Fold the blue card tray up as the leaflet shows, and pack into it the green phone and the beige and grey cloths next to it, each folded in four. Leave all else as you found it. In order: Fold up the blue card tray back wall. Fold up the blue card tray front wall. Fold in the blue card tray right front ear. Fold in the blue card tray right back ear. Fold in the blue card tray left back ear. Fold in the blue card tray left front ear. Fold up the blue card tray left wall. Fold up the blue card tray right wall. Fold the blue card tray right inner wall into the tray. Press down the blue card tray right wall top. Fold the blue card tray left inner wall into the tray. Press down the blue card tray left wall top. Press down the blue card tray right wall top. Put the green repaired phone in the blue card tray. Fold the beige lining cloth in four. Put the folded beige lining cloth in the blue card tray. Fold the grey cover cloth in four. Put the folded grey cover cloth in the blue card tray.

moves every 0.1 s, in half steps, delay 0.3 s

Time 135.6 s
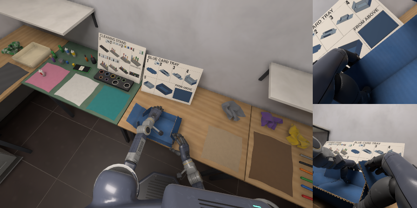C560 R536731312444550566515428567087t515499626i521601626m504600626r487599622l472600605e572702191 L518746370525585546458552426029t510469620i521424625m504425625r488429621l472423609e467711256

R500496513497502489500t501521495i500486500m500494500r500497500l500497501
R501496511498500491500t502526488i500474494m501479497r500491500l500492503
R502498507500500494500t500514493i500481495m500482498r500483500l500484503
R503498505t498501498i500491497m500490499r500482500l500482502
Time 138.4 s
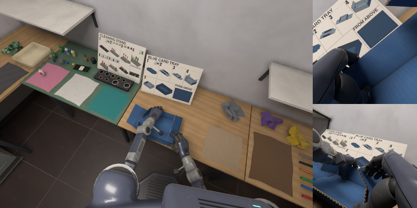C560 R535729315455565562506433574064t509507624i521584625m504586625r487586622l473589609e577703191 L518746370525585546458552426027t511467620i521425625m504425625r488429621l473424609e467711256

R495496494482504490500t502498500i500503500m500502500r500502500l500502499
R496498493486502492500t505498501r500502500
R496504486489496495500t505495501i500506500m500505500r500505500l499505498
R500512479496488501500t504489501i500513500m500511500r500511500l500507497
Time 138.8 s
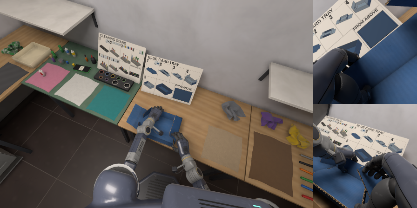C560 R536728314462574556505442581064t509507623i521585626m504587625r487587622l473589609e586704194 L518746370525585546458552426027t511467620i521425625m504425625r488429621l473424609e467711256

R506516479503484505500t502496500i500506500m500505500r500505500l499506498
R508514488508486509500t501493500i500509499m500508500r500508500l499508497
R503510497512490510500i500505499
R498510499514492510500m500504500l499507497
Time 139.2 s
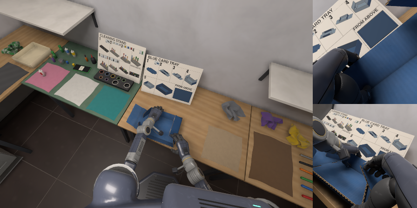C560 R536729310460577549500446584083t514499625i521597626m504595625r487595622l474590609e593703196 L518746370525585546458552426027t511467620i521425625m504425625r488429621l473424609e467711256

R496510501515492513500i501502500l500505498e461500484
R496510501515492513500i501500500e454502486
R496510501514494510500i501498501e461504492
R496508501512500510500i501497501
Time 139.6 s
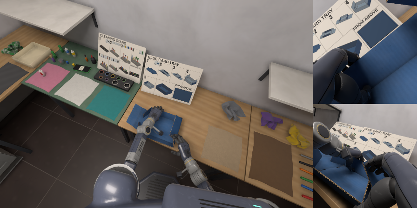C560 R536731309451569553498438578093t515494624i520604624m504600625r487600622l472598606e594701193 L518746370525585546458552426027t511467620i521425625m504425625r488429621l473424609e467711256

R495506503508506509500i500496501m501499500
R495504509505512506500i500497500e448498493
R498502514501516502500i500496500e440496492
R501502517496518499500
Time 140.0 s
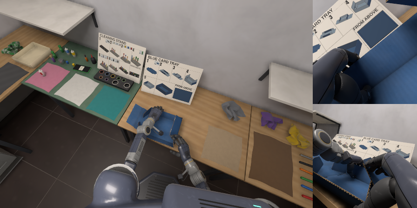C560 R535732309445559559503430572093t515494624i521603625m504600625r487600622l472600605e584702190 L518746370525585546458552426027t511467620i521425625m504425625r488429621l473424609e467711256

R501500519491516495500
R504496522488514492500i500498501e474500505
R507496525484512491500e480502511
R506498527484512491500i499498501e491506516
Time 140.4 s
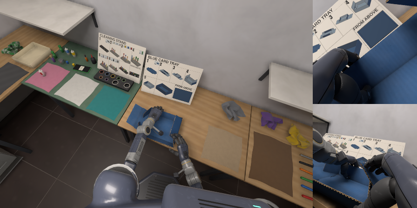C560 R535732313453559565512431571091t515494624i522600625m504600625r487600622l472600605e571701189 L518746370525585546458552426027t511467620i521425625m504425625r488429621l473424609e467711256

R505498526486510490500
R503500524484508489500i499499500
R504500522485508487500
R503500518487508488500e506512523
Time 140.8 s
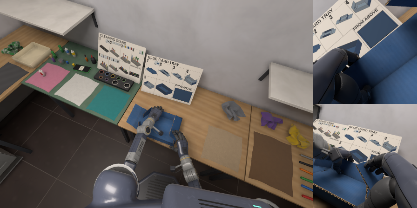C560 R536731318463569562514438577091t515493624i521599626m504600625r487600622l472600605e568702192 L518746370525585546458552426027t511467620i521425625m504425625r488429621l473424609e467710256

R502500513488506490500e511512520
R501500511492504493500i501500500e507508517
R500500508493502494500e503504511
Re502502507
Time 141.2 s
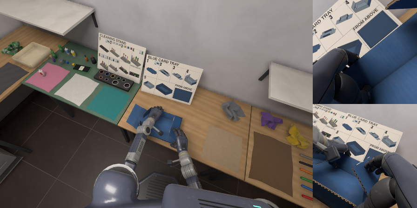C560 R537731321472577557514444582092t515493624i521599625m504600625r487600622l472600605e569704195 L518746370525585546458552426027t512467620i521425625m504425625r488429621l473424609e467710256

Rt499502500i500501500
hold
Rt499503500
R501502502t499503501
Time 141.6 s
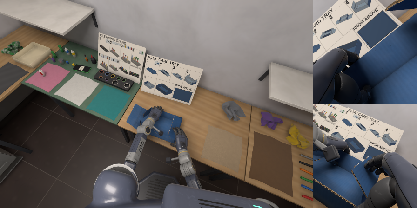C560 R537731322476580555513447584092t515493624i521600625m504600625r487600622l472600605e569705198 L518746370525585546458552426027t511467620i521425625m504425625r488429621l473424609e467710256

R503500503498500499500
R503498505495500496500
R504496507493498494500
R503496509492498493500
R501498511490502491500
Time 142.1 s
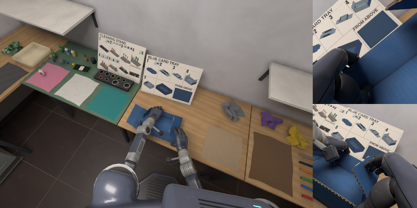C560 R538731322477581554513448584092t516493624i521600625m504600625r487600622l472600605e570705198 L518746370525585546458552426027t512467620i521425625m504425625r488429621l473424609e467710256

R500502508488504490500t498504500
R498502508488502490500
R497502510488502490500
R497504510486504490500t497504501
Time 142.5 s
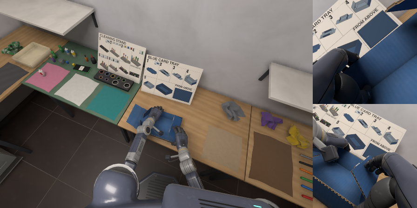C560 R538730323482586549511453587093t516493624i521600625m504600625r487600622l472600605e573707203 L518746370525585546458552426027t512467620i521425625m504425625r488429621l473424609e467710256

R498506508486504490500i500499500
R500506508486502490500t498505501
R500508508486500492500
R500508508486500492500t499505501
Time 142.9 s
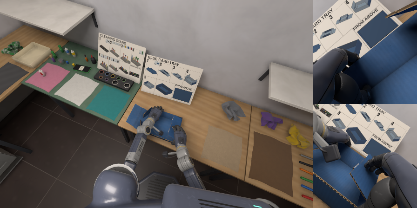C560 R538731324490590541510460591092t514493624i521600625m504600625r487600622l472600605e576709211 L518746370525585546458552426027t512467620i521425625m504425625r488429621l473424609e467710256

R500508506486500492500
R500510506488500492500
R500510506490500493500t500504501
R501510504489500495500
